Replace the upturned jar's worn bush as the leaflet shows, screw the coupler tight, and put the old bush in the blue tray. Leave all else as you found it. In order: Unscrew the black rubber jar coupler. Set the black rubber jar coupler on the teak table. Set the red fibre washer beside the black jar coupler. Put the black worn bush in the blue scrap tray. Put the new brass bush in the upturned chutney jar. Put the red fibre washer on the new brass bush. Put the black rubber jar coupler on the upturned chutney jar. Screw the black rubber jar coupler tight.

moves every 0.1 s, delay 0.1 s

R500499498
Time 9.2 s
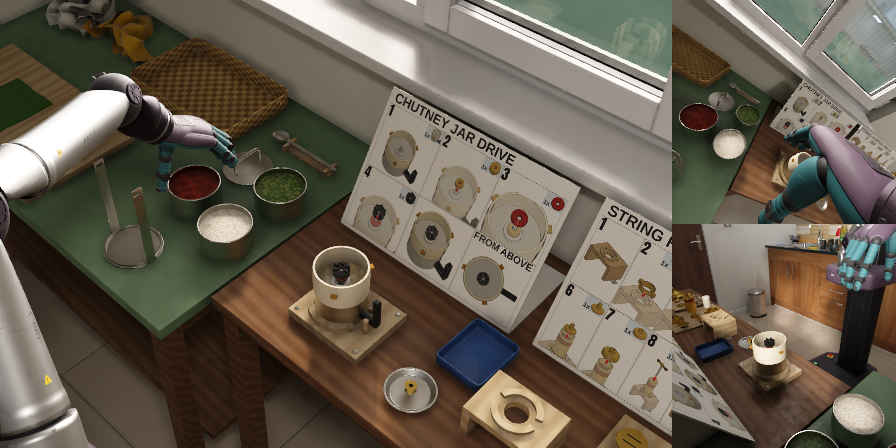C545 R437751530500600500577500564096t515488623i521606624m504606625r487607622l472604602e393678427

B504502500
B515506500
B530511500
R502501502 B543516500
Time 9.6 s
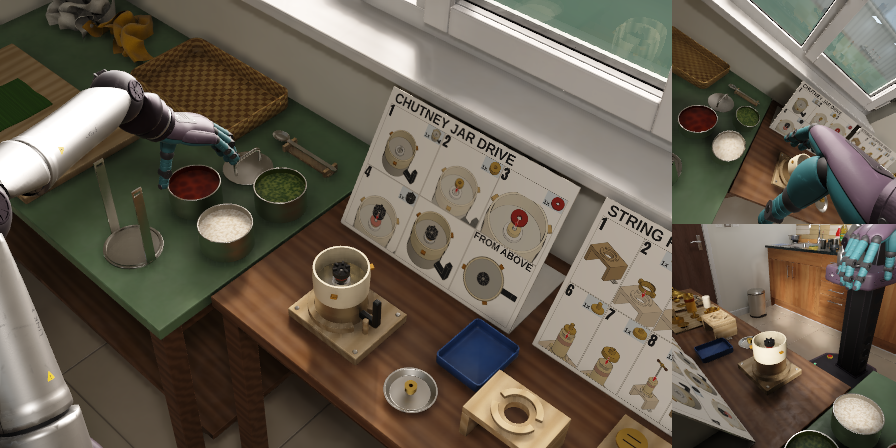C545 R439750533500600500577500564096t515488623i521606624m504606625r487607622l472604602e395678429

B552519500
B556521500
B554520500
B547518500
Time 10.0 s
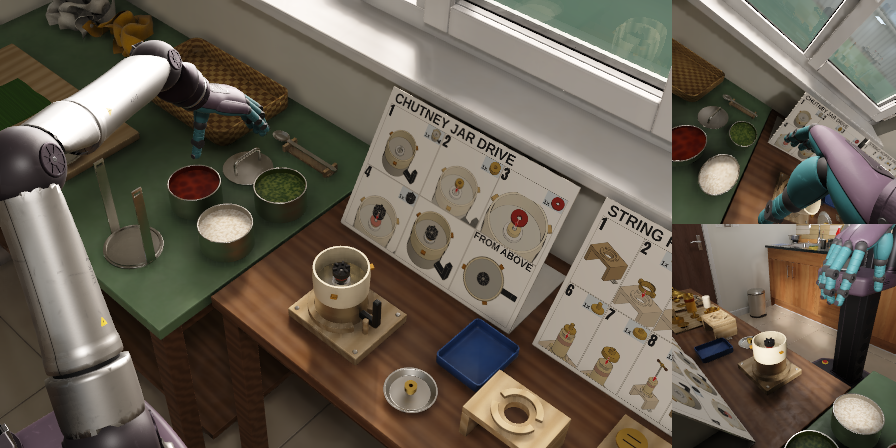C545 R451751554500600500577500564096t515488623i521606624m504606625r487607622l472604602e405678448

B536513501
B523508501
hold
hold
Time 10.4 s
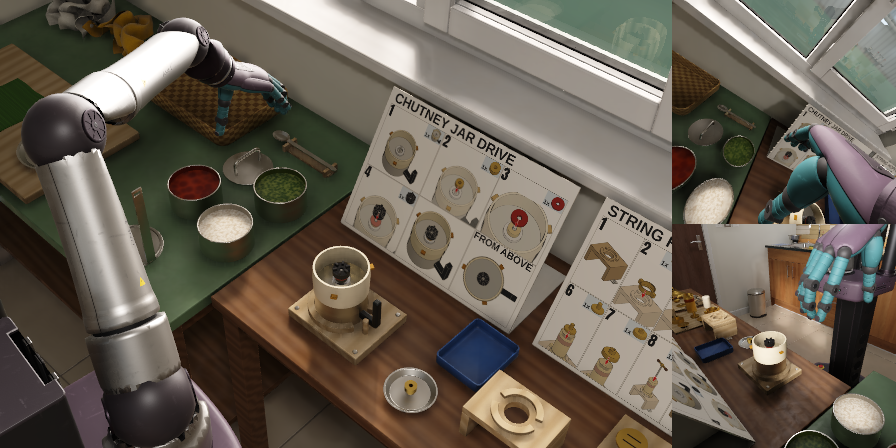C545 R458751566500600500577500564096t515488623i521606624m504606625r487607622l472604602e414678462

hold
hold
hold
hold
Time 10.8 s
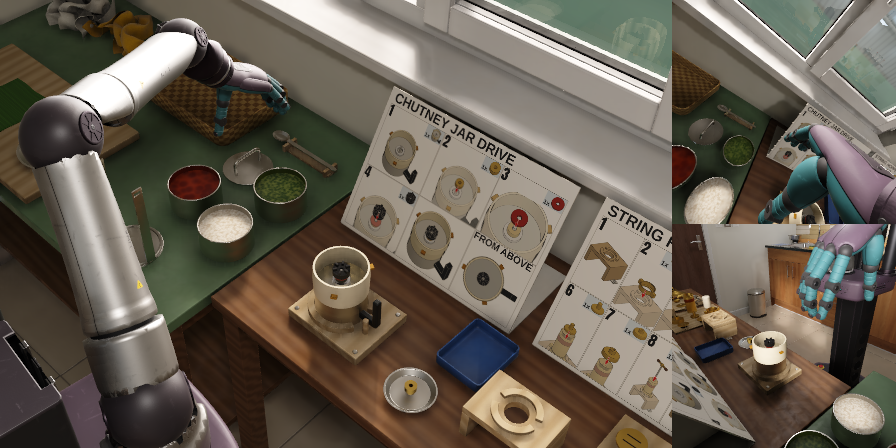C545 R457751566500600500577500564096t515488623i521606624m504606625r487607622l472604602e414678462

hold
hold
hold
Ri499500500m500490500r500497501
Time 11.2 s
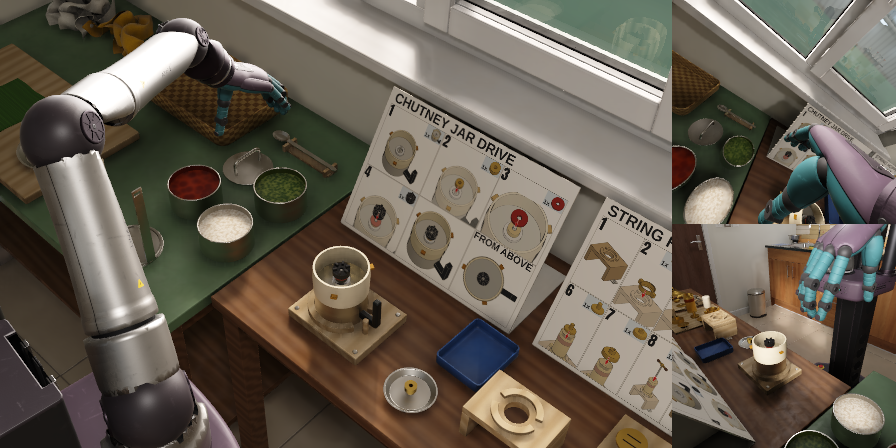C545 R458751566500600500577500564096t515488623i521606624m504606625r487607622l472604602e414678463

Ri497500500m500466493r500476499l501488505
Ri495500500m501445471r501442481l505457504
Ri495500500m502452457r502441455l507438480
Rm501475462r503464451l505451456
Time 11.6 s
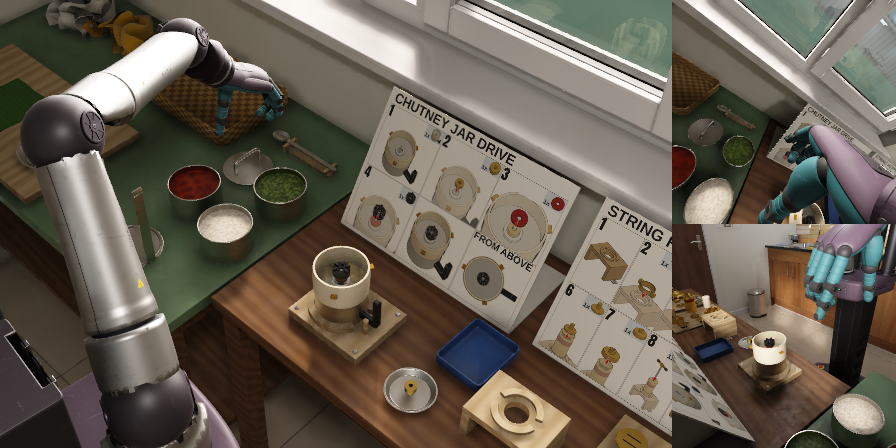C545 R458751566500600500577500564079t515488623i517605624m505558607r488561612l475573609e414678463

Rm501493481l503480459
Rm501498493
Rm501500495l500501492
Rm500500496r500500498l500501497
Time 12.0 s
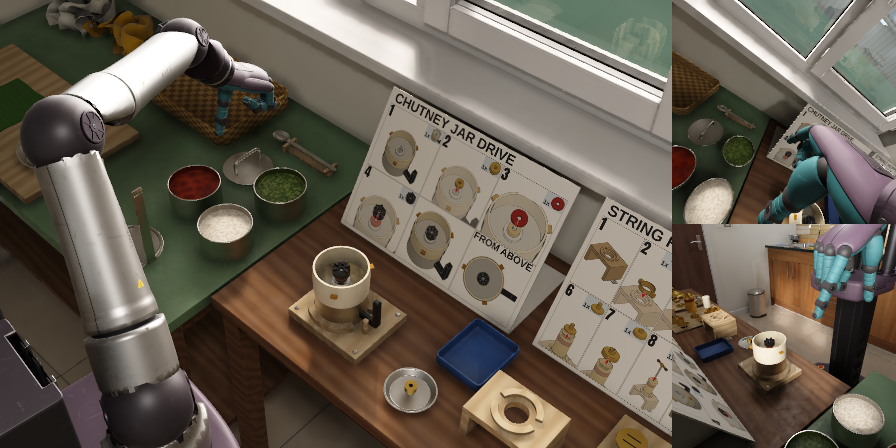C545 R458751566500600500577500564072t515488623i515605624m506543578r490540570l479539563e414678463

Rr500501496l500500497
hold
R500500499r500500498l500500499
Rr500500499e499498502
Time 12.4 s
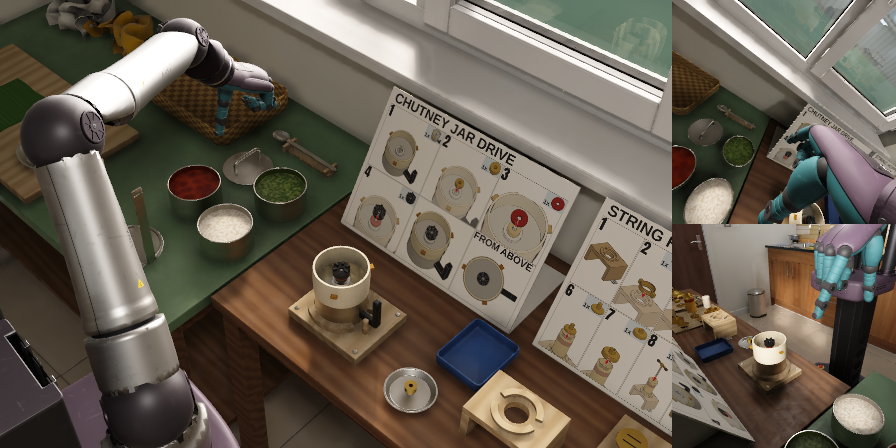C545 R458751566500600500577500564072t515488623i515605624m506544574r490540567l479539560e414678463

Re498495503
Re498491504
R500500498e497489505
Re497487506
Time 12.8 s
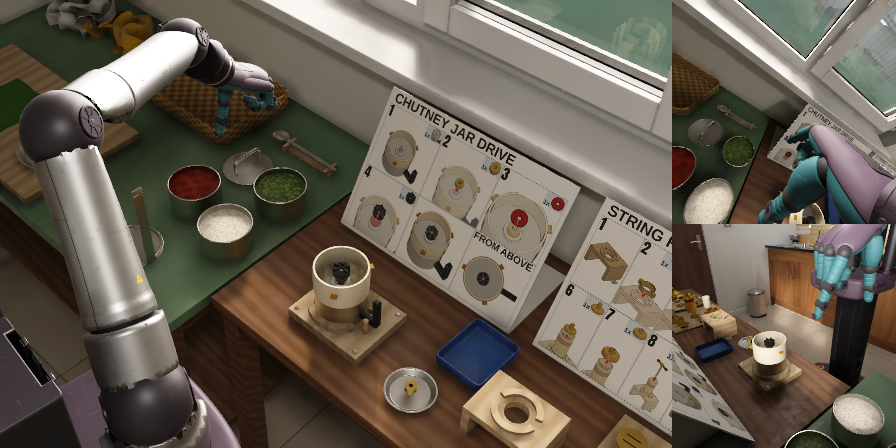C545 R458751566500600500577500564072t515488623i515605624m506544574r490540566l479539560e414676463

Re496485507
Re496483508
Re496482509
Re495482509
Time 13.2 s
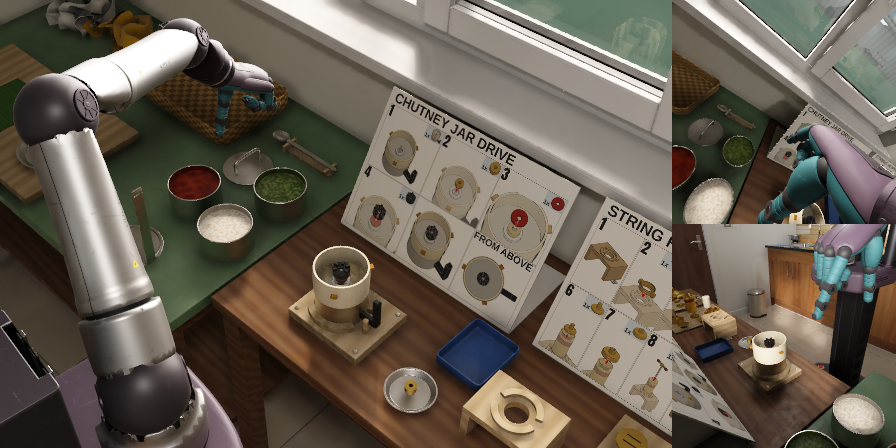C545 R458751566500600500577500564072t515488623i515605624m506544574r490540566l479539560e413672465

Re495482510
Re495482510
Re496482510
Re496483510
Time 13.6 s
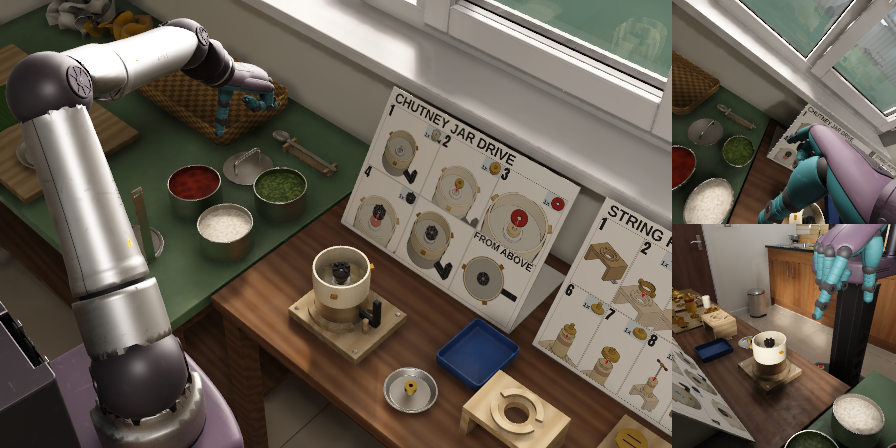C545 R458751566500600500577500564072t515488623i515605624m506544574r490540566l479539560e412666468

Re496484510
Re496484510
Re496484511
Re496486510
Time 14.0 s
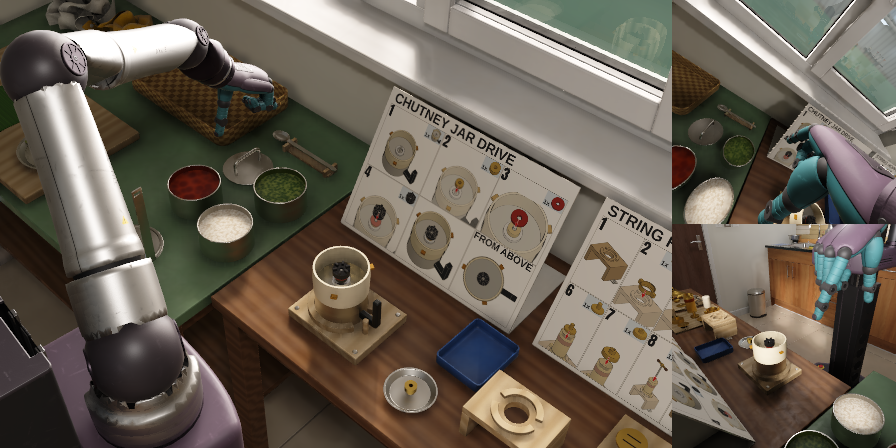C545 R458751566500600500577500564072t515488623i515605624m506544574r490540566l479539560e410660471

R500498498e497488509
Re497491507
hold
Re498495504
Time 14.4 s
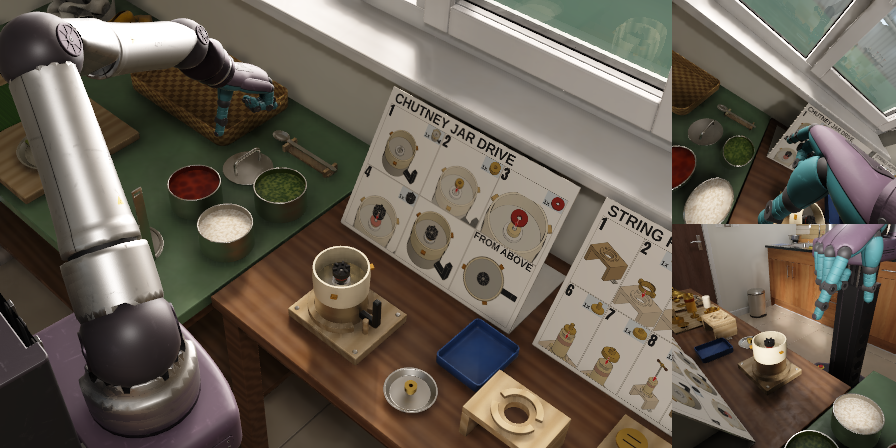C545 R458751566500600500577500564072t515488623i515605624m506544574r490540566l479539560e410656474

hold
hold
hold
hold
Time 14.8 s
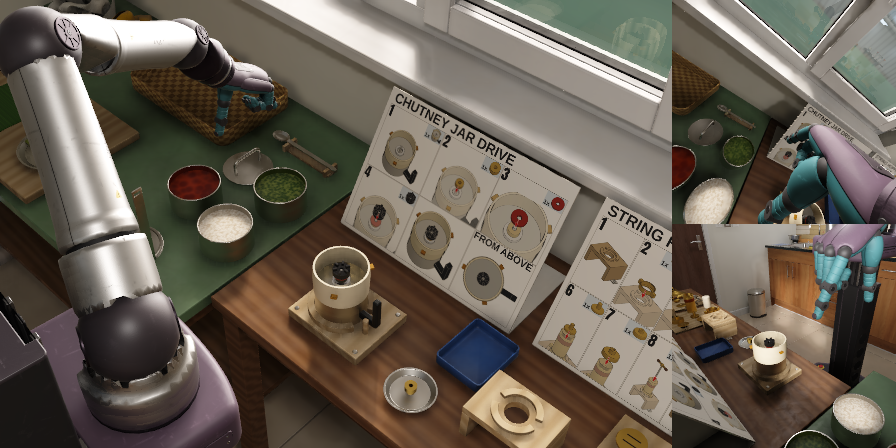C545 R458751566500600500577500564072t515488623i515605624m506544574r490540566l479539560e409655475

hold
hold
hold
hold
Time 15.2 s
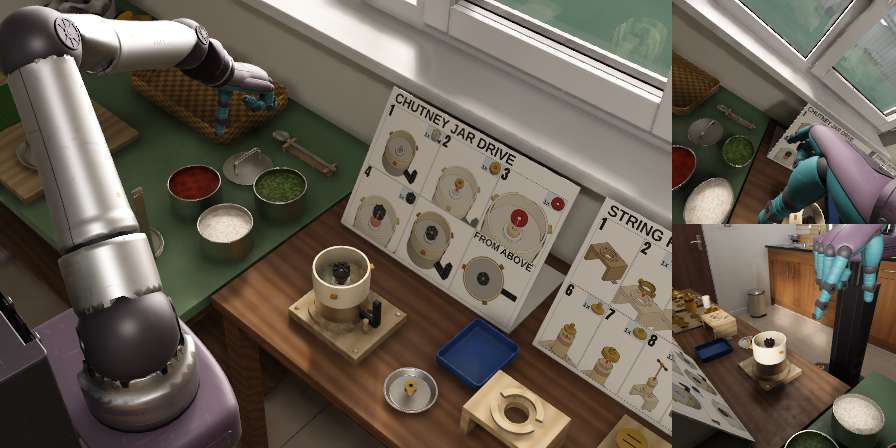C545 R458751566500600500577500564072t515488623i515605624m506544574r490540566l479539560e409655475

hold
hold
hold
hold
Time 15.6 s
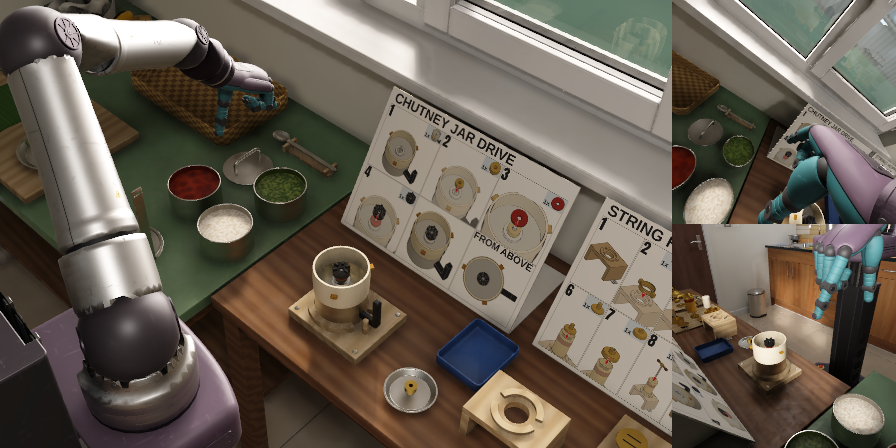C545 R458751566500600500577500564072t515488623i515605624m506544574r490540566l479539560e409655475

hold
hold
hold
hold
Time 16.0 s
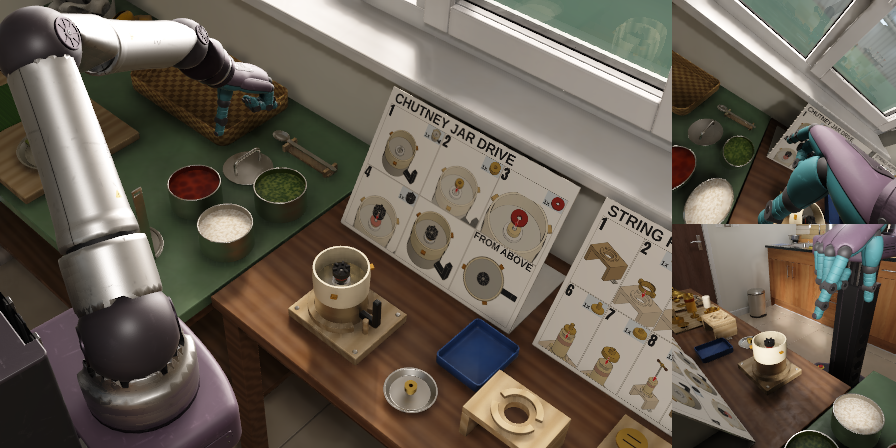C545 R458751566500600500577500564072t515488623i515605624m506544574r490540566l479539560e409655475

hold
hold
hold
hold
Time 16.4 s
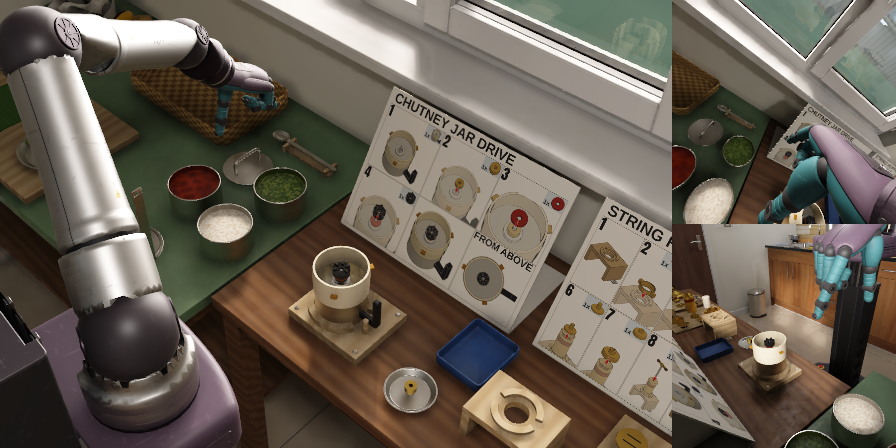C545 R458751566500600500577500564072t515488623i515605624m506544574r490540566l479539560e409655475

R501500498
R507504496499499500500
R515511492
R527520487498497501500
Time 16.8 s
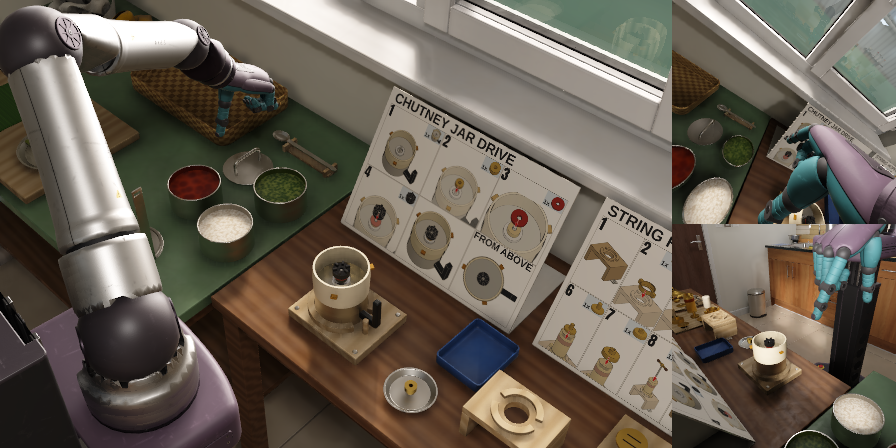C545 R458752565500600499577500564072t515488623i515605624m506544574r490540566l479539560e409655475

R536528481498496501500
R546535474497495501500
R551541467497494502500
R554545460497493502500
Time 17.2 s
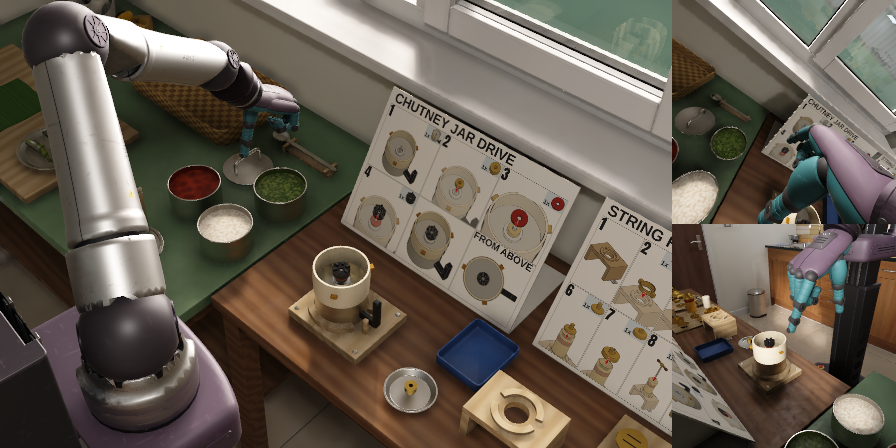C545 R470761560499600496574503567072t515488623i515605624m506544574r490540566l479539560e417655478

R554546454498493502500
R551544450499492501500
R546541447500492501500
R540537446501493501500
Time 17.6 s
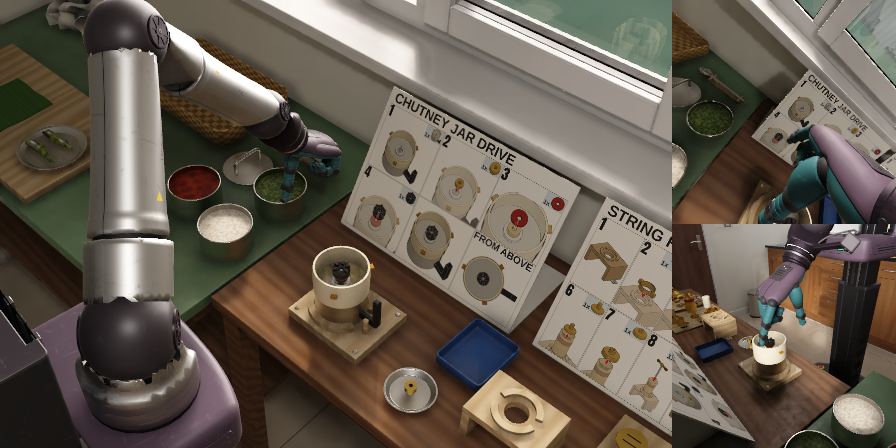C545 R487775546498600494568506573072t515488623i515605624m506544574r490540566l479539560e434655481

R534532448502493501500
R527526451503494500500e557501490
R521520457504495499500e552501487
R516515462504496498500e546501486
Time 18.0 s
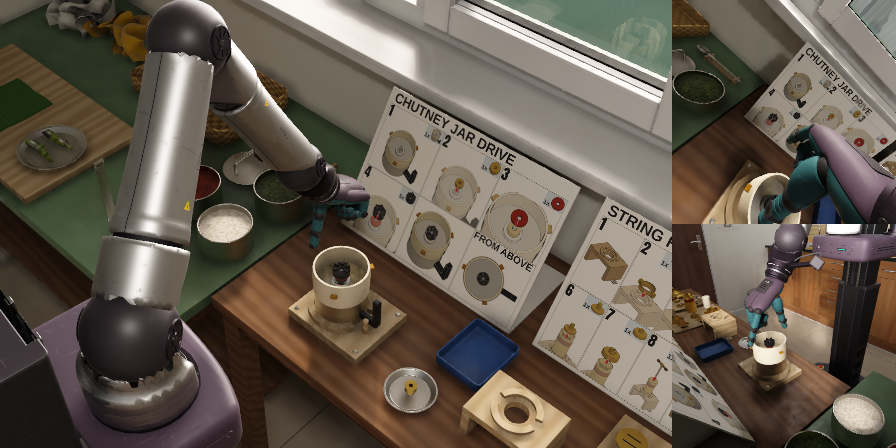C545 R497786530498600495562505578072t515488623i515605624m506544574r490540566l479539560e452655479

R513511469504497498500
R509507476
R506504484502498499500
hold
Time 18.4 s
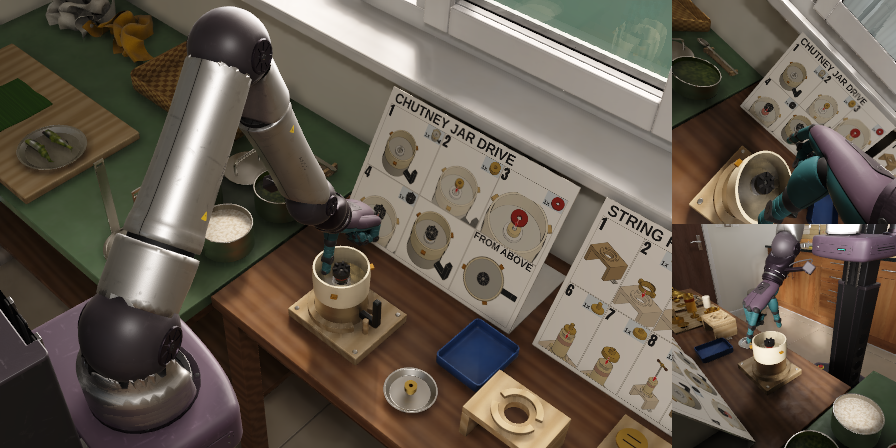C545 R501790521500600499560501580072t515488623i515605624m506544574r490540566l479539560e465655475

R501500495
hold
hold
hold
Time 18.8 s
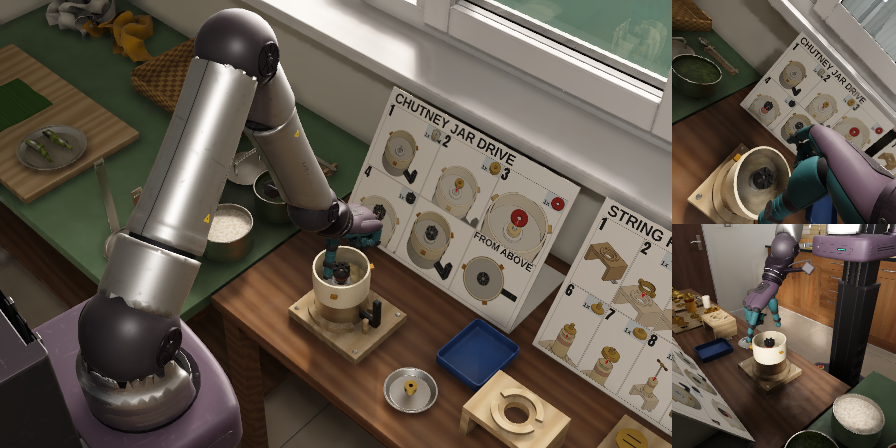C545 R502790520500600500559500581072t515488623i515605624m506544574r490540566l479539560e467655474

hold
hold
R500498498
R500498497
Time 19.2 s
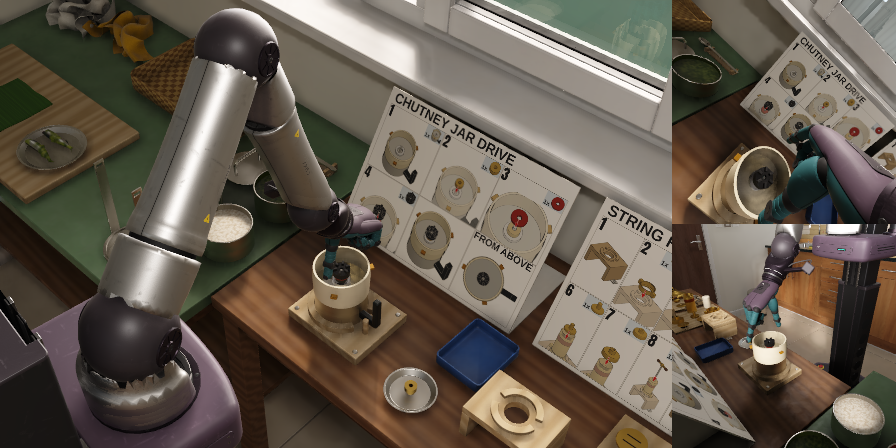C545 R502790520500600500559500581072t515488623i515605624m506544574r490540566l479539560e467655474

hold
hold
hold
hold
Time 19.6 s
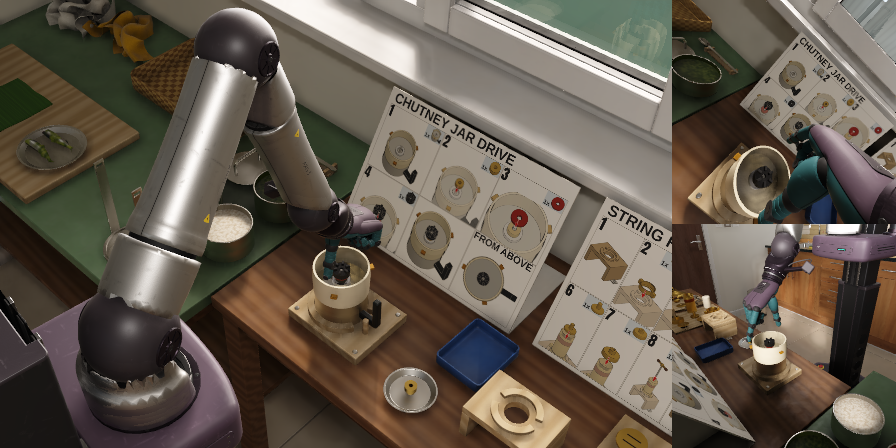C545 R502790519500600500559500581072t515488623i515605624m506544574r490540566l479539560e467655474

hold
hold
hold
hold
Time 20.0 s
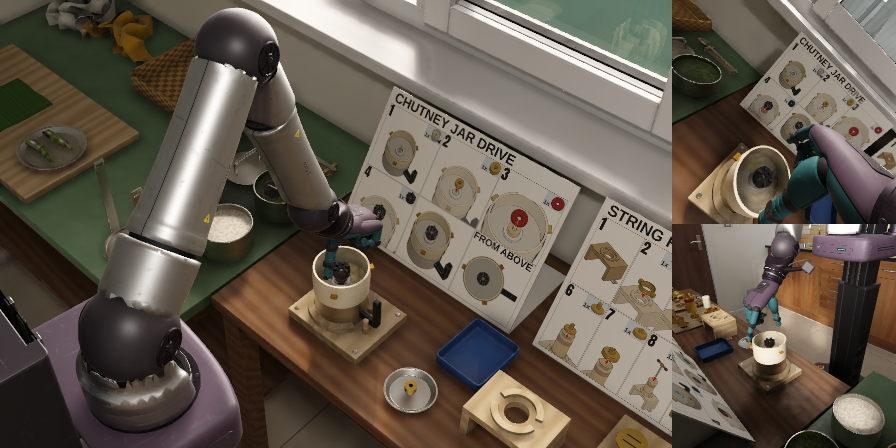C545 R502790519500600500559500581072t515488623i515605624m506544574r490540566l479539560e467655474

hold
hold
hold
hold
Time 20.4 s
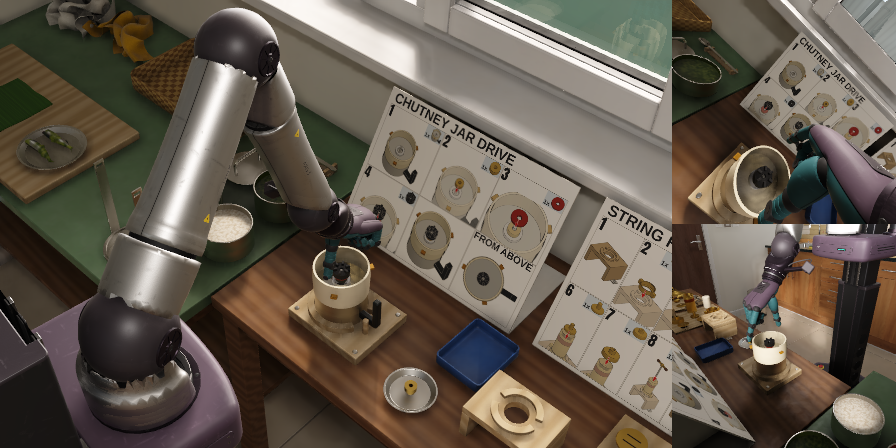C545 R502790519500600500559500581072t515488623i515605624m506544574r490540566l479539560e467655474

hold
hold
Re511500494
Re521500488
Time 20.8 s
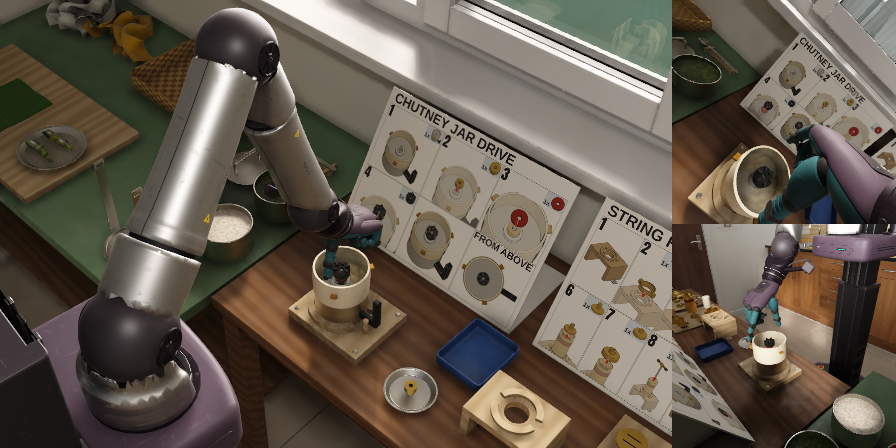C545 R502790519500600500559500581072t515488623i515605624m506544574r490540566l479539560e467655474

Re529500483
Re532501481
Re533502479
Re535504478
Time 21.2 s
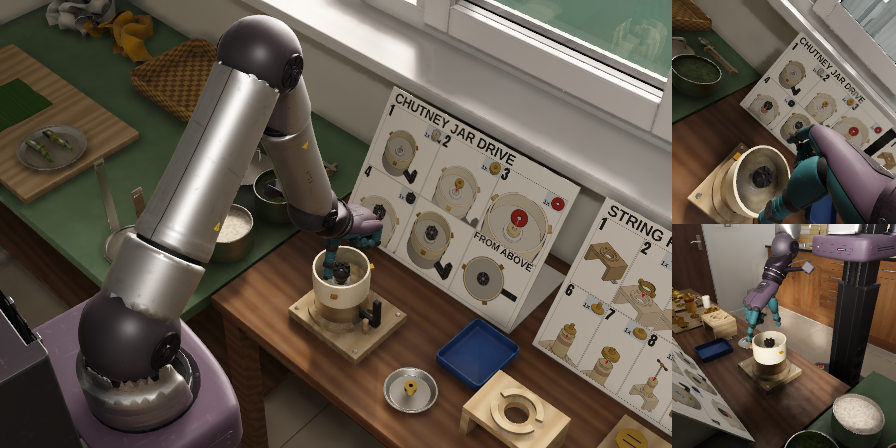C545 R502790519500600500559500581072t515488623i515605624m506544574r490540566l479539560e474655470

Re536507476
Re538509474
Re539512472
Re541515470
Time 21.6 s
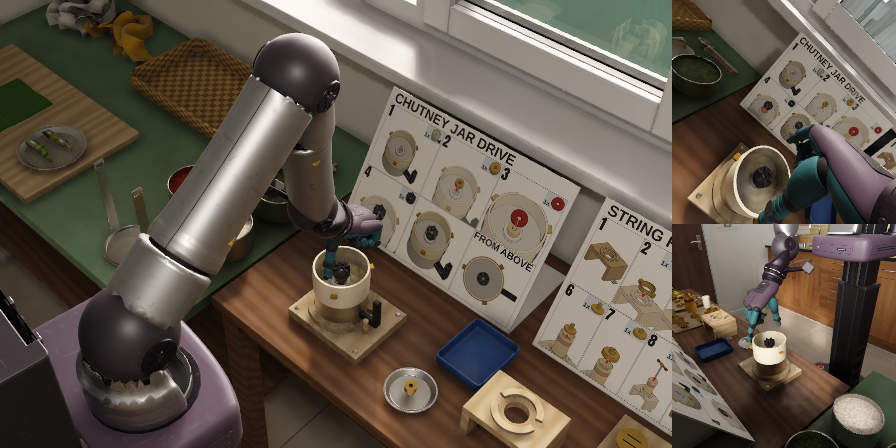C545 R502790519500600500559500581072t515488623i515605624m506544574r490540566l479539560e485656462

R500499499501501500500t500502501i500496501e542519468
R500499499501514500500t500512502i500483502e527517483
R499500499501533500500t500512501i500483501e507514505
R498500499500551500500t500513500i500487500
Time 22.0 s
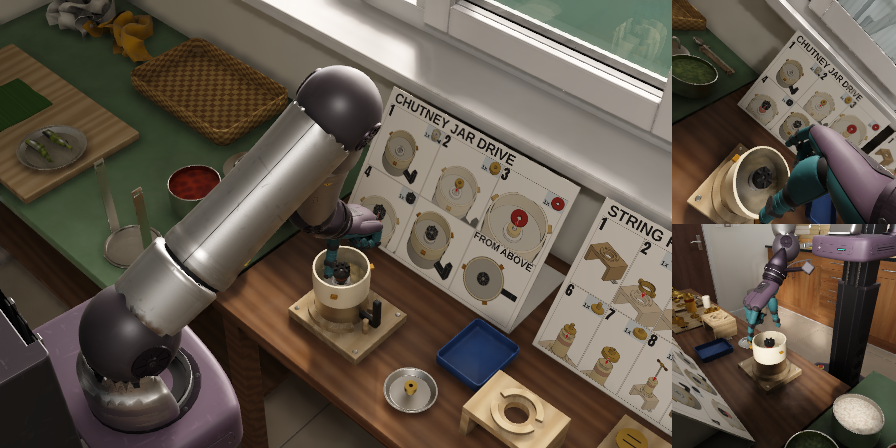C545 R502790519500600500564500576060t515494624i515594626m506544574r490540566l479539560e497661454

R497501499500562500500t500507500i500489500
R497501498499567500500i500487500e483518537
R497501497499569500500t500504498i500495500
R497501497499570500500t500509500i500495500
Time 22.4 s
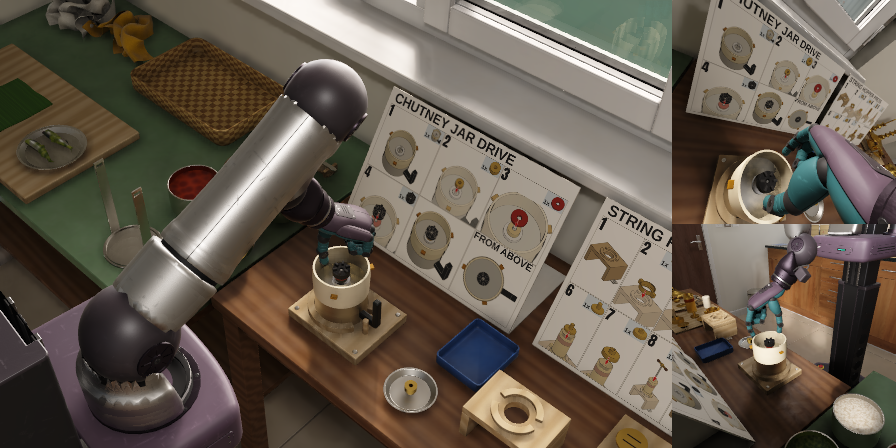C545 R502790520500600501598500522042t515504625i515578625m506544574r490540566l479539560e494665462

R496501498499570500500t500511500
R496500498499570500500t500507500i500499500
R496500499500570500500t500512499i501486498m500500498r500500499l500500499
R497500499500570500500t500503500i500499500m501500500r499500500l501500500
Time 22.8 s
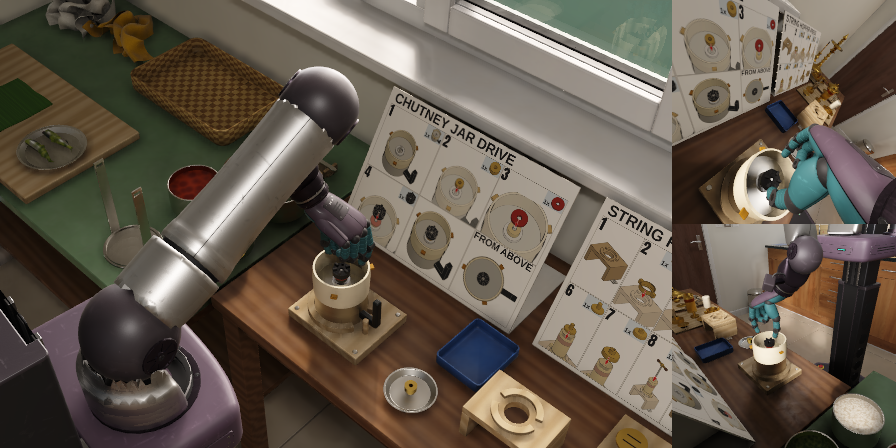C545 R501790519500600500586500449030t515515624i515576625m506544574r490540566l479539560e491674471

R497500499500570500500t500502500i500498500m500500501r499500500
R497500499499570500500i500506501m500500501r500500501
R497500499499570500500i500503500
R498501498499570500500
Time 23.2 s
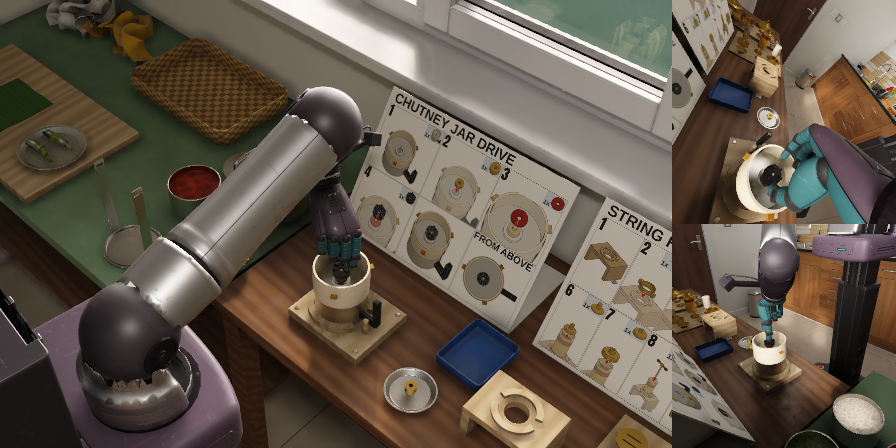C545 R500791519500600500527500404025t515518624i515573625m506543574r490540566l479539560e493684475

R499501498500570500500
R499501498500570500500e528524479
R499500499500569500500e538527464
R499501499500569500500e545531452
